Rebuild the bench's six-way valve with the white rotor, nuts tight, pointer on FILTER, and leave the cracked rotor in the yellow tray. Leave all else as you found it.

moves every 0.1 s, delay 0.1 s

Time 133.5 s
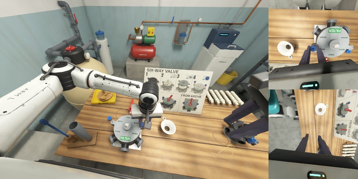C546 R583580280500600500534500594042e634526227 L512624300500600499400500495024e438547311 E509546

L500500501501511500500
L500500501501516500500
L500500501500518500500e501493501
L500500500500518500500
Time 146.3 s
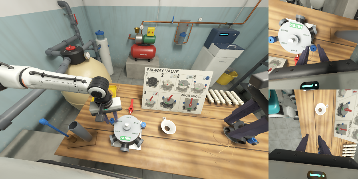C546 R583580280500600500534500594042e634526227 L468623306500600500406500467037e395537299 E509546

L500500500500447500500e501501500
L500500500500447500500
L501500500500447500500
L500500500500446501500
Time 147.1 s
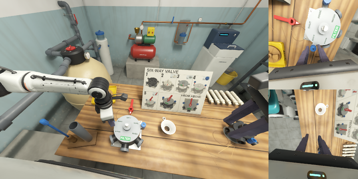C546 R583580280500600500534500594042e634526227 L468623306500600500538500407037e394542298 E509546

L500500500500447500500
L500500500500446500500e499504499
L500500500500446500500
L500500500500447500500
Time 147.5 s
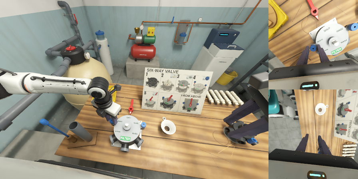C546 R583580280500600500534500594042e634526227 L468623306500600500596500473037e394544297 E509546

L500500500500447500500e499503499
L500500500500447500500
L500500500500446500500
L500501500500446500500
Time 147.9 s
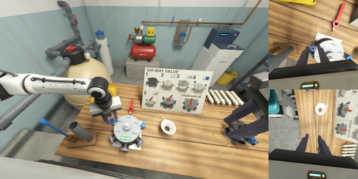C546 R583580280500600500534500594042e634526227 L468623306500600500586500550037e394546297 E509546

L500500500500450501477e499502500
L500500500500467500500
L500500500500486500500
L500500499500496500500
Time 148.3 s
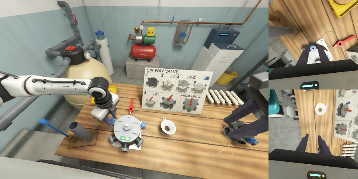C546 R583580280500600500534500594042e634526227 L468623306500600500544500590036e394547297 E509546

L500500500
hold
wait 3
L500500500500523500500
L500500500500546500500
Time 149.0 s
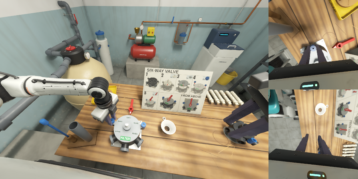C546 R583580280500600500534500594042e634526227 L468623306500600500545500589026e394547297 E509546

L500500500500554500500e501494502
L500500500500554500500
L500500500500554500500
L500500500500554500500
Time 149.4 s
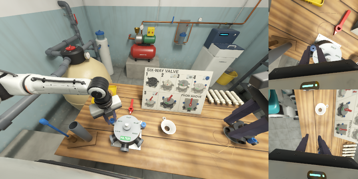C546 R583580280500600500534500594042e634525227 L468623306500600500596500530026e394545297 E509546

L500500500500554500500e500494501
L500500500500554500500
L500500500499554500500
L500500500499552500500e500495501
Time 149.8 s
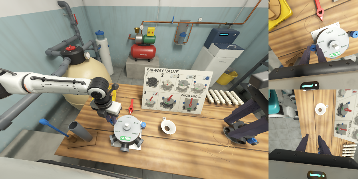C546 R583580280500600500534500594042e634526227 L468623306500600500587500451026e394543297 E509546

L500500500500539500500
L501500500500526500500
L501500500499519500500
L501500500499518500500
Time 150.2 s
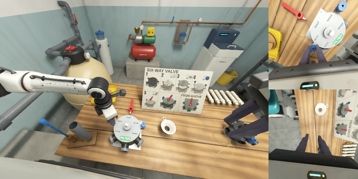C546 R583580280500600500534500594042e634526227 L468623306500600500553500415026e395542298 E509546

L500500500500518500500
L500500500500520499500
L501500500499533500500e502494502
L501500500499546500500
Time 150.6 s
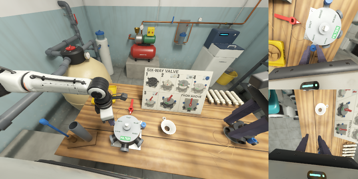C546 R583580280500600500534500594042e634526227 L468623306500600500527500404026e394542298 E509546

L501500500499553499500
L501500500499554499500
L501500500499554500500e500495501
L500500500500554500500
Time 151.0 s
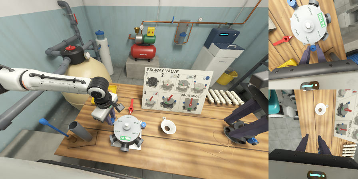C546 R583579280500600500534500594042e634525227 L468623306500600500454500411026e395539298 E509546

L500500500499554500500
L500500500499554500500e501495501
L500500500500554500500
L500500500500555500500
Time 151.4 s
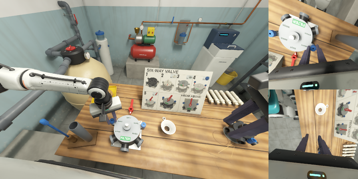C546 R583580280500600500534500594042e634526227 L468624306500600500402500482026e395538299 E509546

L500500499500555500500e501495502
L500500500500554500500
L500500500499554500500
L500500500499550500511
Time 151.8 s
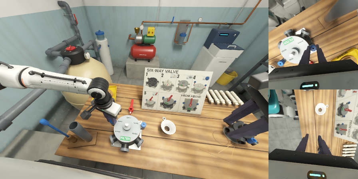C546 R583580280500600500534500594042e634526227 L468624306500600500414500552026e396536299 E509546

L500500500500530500500
L500500500500507500500
L500500500500491500500
L500500500500484500500e500497500
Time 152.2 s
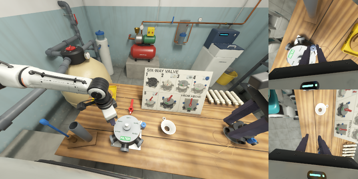C546 R583580280500600500534500594042e634526227 L468624306500600500446500584029e396536299 E509546

L500500500500482500500
L500500500500482500500
L500500499500482500500
L500500500500480500500
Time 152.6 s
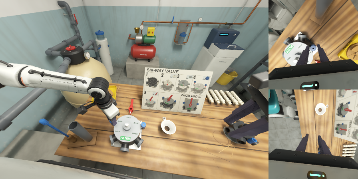C546 R583580280500600500534500594042e634526227 L468623306500600500427500568037e396535299 E509546

L500500500500468500500
L500500500500454500500
L500500500500448500500e500502500
L500500500500447500500
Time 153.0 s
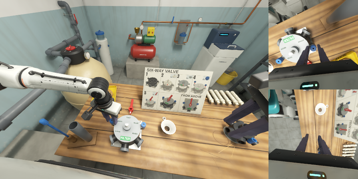C546 R583580280500600500534500594042e634526227 L468623306500600500403500526037e395537299 E509546

L500500500500447500500
L500500500500447500500
L500500500500446501500e499503500
L500500500500446501500
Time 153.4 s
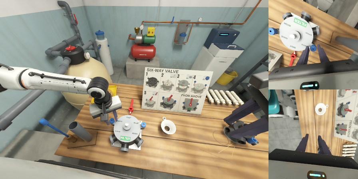C546 R583580280500600500534500594042e634526227 L468623306500600500414500449037e395538298 E509546

L500501500500447500500
L500500500500447500500e498503499
L500500500500447500500
L500500500500447501500
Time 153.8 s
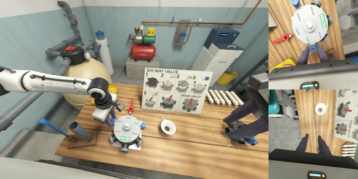C546 R583580280500600500534500594042e634526227 L468623306500600500488500401037e394540298 E509546

L500500500500446501500
L500500500500446500500e501501500
L500500500500447500500
L500500500500447500500
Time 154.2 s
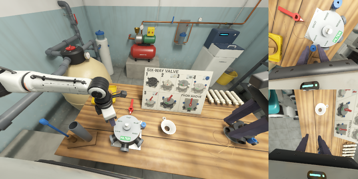C546 R583580280500600500534500594042e634526227 L468623306500600500564500423037e394542298 E509546

L500500500500446500500
L500500500500446500500
L500500500500447500500e500503499
L500500500500447500500
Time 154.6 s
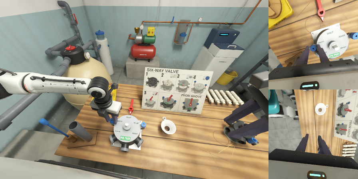C546 R583580280500600500534500594042e634525227 L468623306500600499600500493037e394544297 E509546

L500500500501447500500
L500500500500446501500
L500500500500446500500e501502500
L500500500500450500477
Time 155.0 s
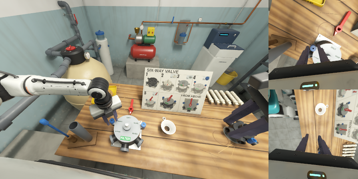C546 R583580280500600500534500594042e634526227 L468623306500600500581500559037e394547297 E509546

L500500500500467500500
L500500499500486500500
hold
L500500500500499500500
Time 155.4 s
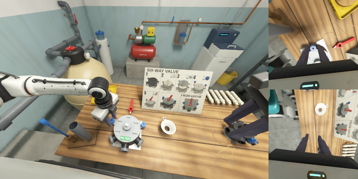C546 R583580280500600500534500594042e634526227 L468623306500600500542500591027e394547297 E509546

hold
hold
hold
hold
L500500500500523500500
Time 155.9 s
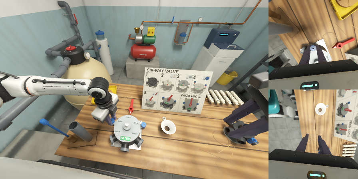C546 R583580280500600500534500594042e634526227 L468623306500600500541500591026e394547297 E509546

L500500500500546500500
L500500500500554500500e499494501
L500500500500554500500
L500500500500554500500
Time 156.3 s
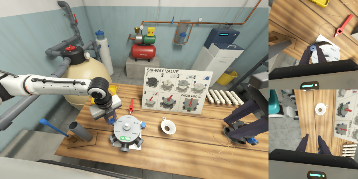C546 R583580280500600500534500594042e634526227 L468623306500600500587500548026e394546297 E509546

L500500500499554500500e502494502
L500500500499554500500
L500500500500554500500
L500500500500554500500
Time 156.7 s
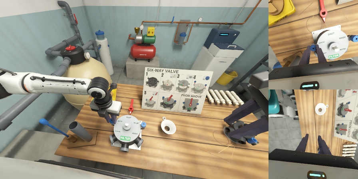C546 R583580280500600500534500594042e634526227 L468623306500600500595500470026e394543297 E509546

L500500500500555500500e501495501
L501500500499555500500
L501500500499554500500e502494502
L501500500500554500500
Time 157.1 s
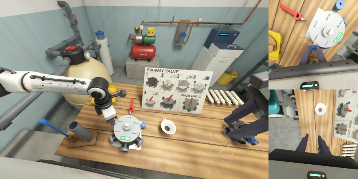C546 R583580280500600500534500594042e634526227 L468623306499600500533500406026e395541298 E509546

L501500500500554500500
L501500500499554500500e500496501
L501500500499555500500
L501500500499555500500e500495501
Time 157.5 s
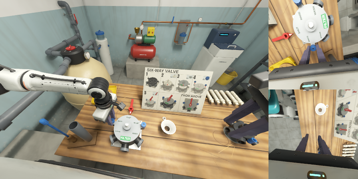C546 R583580280500600500534500594042e634526227 L468623306500600500463500407026e395540298 E509546

L501500499499554500500
L501500499499554500500e503494502
L501500499499554500500
L500500499499554500500
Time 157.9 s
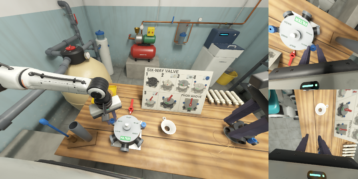C546 R583580280500600500534500594042e634525227 L468623306500600501407500463026e395537298 E509546

L500500499499554500500
L500500499499554501500e504494502
L500500499499554501500
L500500499499554501500
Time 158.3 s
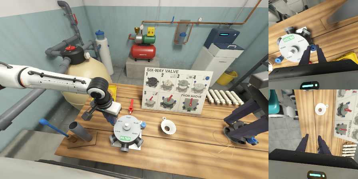C546 R583580280500600500534500594042e634526227 L468624306500600500409500543026e395536299 E509546

L500500499499550501511
L500500499500530500500
L500500499500505500500
L500500500500477501500e500498501
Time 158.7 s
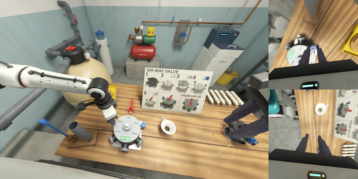C546 R583580280500600500534500594042e634526227 L468624305500600500446500584036e396536299 E509546

L500500501500456501500
L500500500500448500500
L499500500500446500500
L499500500500446500500e498502499
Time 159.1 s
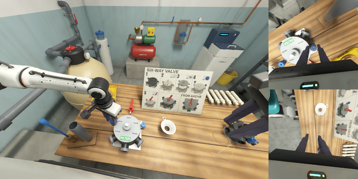C546 R583580280500600500534500594042e634526227 L468624305500600500407500536037e396536299 E509546

L500500501500447500500
L501500500500447500500
L500500500500446500500
L500500500500446501500e499503500
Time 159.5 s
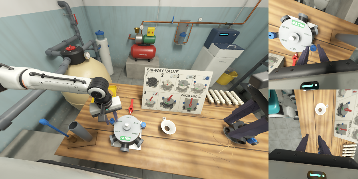C546 R583580280500600500534500594042e634526227 L468623306500600499415500448037e395539298 E509546

L500500500500447501500
L500501500500447500500
L500501500501447500500e498503499
L500500500500447501500
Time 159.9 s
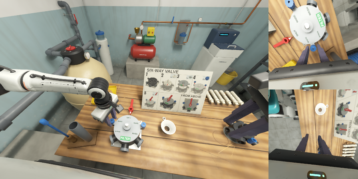C546 R583580280500600500534500594042e634526227 L468624306500600500469500405037e395540298 E509546

L500499500500447501500
L500500500500446500500
L500500500500446500500e498502499
L500500500500447500500
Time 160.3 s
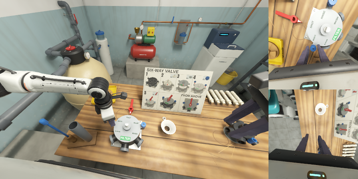C546 R583580280500600500534500594042e634526227 L468623306500600500556500417037e394542298 E509546

L500500500500447500500
L500500499500446500500
L500500500500446500500e499503499
L500501500500447500500
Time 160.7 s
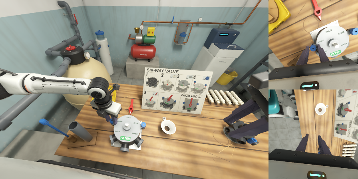C546 R583580280500600500534500594042e634526227 L468624305500600500598500483037e394544297 E509546

L500500501500447500500
L500500500500447500500
L500500500500446500500e501501500
L500500500500446500500
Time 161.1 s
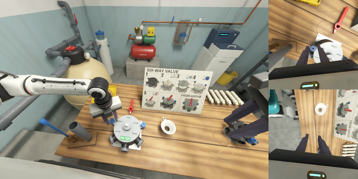C546 R583580280500600500534500594042e634526227 L468624306500600500581500559037e394546297 E509546

L500500500500450500477
L500500499500467500500
L500500500500486500500
L500500500500496500500
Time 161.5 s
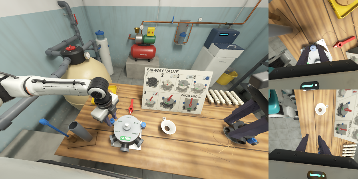C546 R583580280500600500534500594042e634526227 L468624306500600500542500591037e394547296 E509546

L500500500
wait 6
L500500499
hold
hold
L500500499500523500500
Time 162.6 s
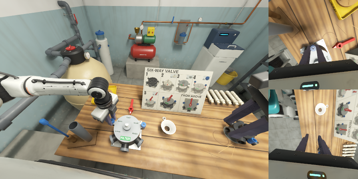C546 R583580280500600500534500594042e634526227 L468624306500600499541500591025e394547296 E509546

L500500499500546500500
L500500499500554500500e502494502
L500500499500554500500
L500500499500554500500
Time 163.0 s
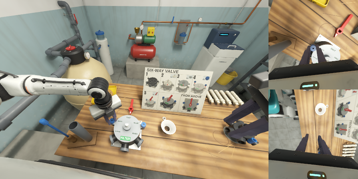C546 R583580280500600500534500594042e634526227 L468624306500600500588500548024e394546297 E509546

L500500499500554500500e503494502
L500500499500554500500
L500500500500554500500
L501500500500554500500
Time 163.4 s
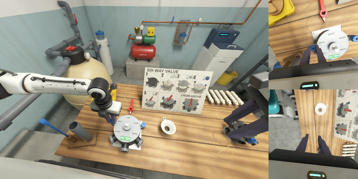C546 R583580280500600500534500594042e634526227 L468624305500600500595500469024e394544297 E509546

L501500499500554500500e502494502
L501500499500554500500
L501500499499555500500
L501500499499555500500
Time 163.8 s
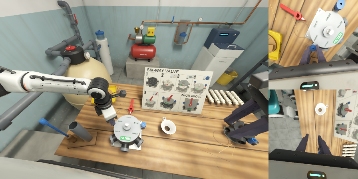C546 R583580280500600500534500594042e634526227 L468623306500600500543500410024e394541298 E509546

L501500499499554500500e502493502
L501500499499554500500
L501500499499554500500
L501500499499555500500
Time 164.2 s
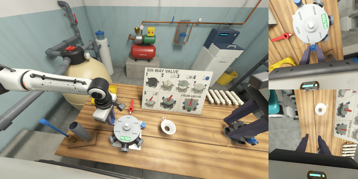C546 R583580280500600500534500594042e634526227 L468624306499600500455500411024e395540298 E509546

L501500499499553500500e500496501
L501500499499540500500
L501500499499527500500
R500500500 L500500500500499500500
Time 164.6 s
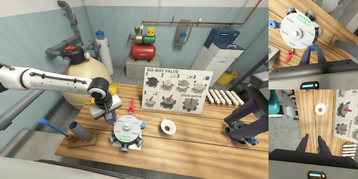C546 R583580280500600500534500594042e634526227 L468624306499600500415499448024e395538299 E509546

hold
hold
hold
hold
L500500500500505500500
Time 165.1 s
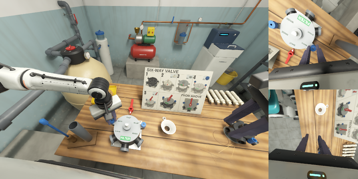C546 R583580280500600500534500594042e634526227 L468624306499600500417499445024e395539299 E509546

L500500500500511499500
L500500500500516499500
L500500500500518500500
L500500500500518500500
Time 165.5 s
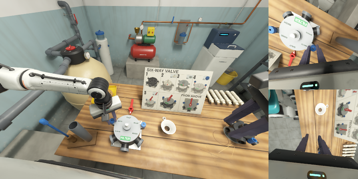C546 R583580280500600500534500594042e634526227 L468624306500600500410500457024e395539298 E509546

L500500500500517500500
L500500500500511500500
hold
L500500500500503500500
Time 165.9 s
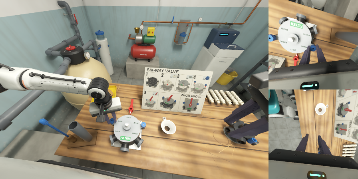C546 R583580280500600500534500594042e634526227 L468624306500600500404500473024e395538298 E509546

hold
L500500500500504500500
L500500500500508500500
L500500500500513500500
L500500500500515500500e501495501
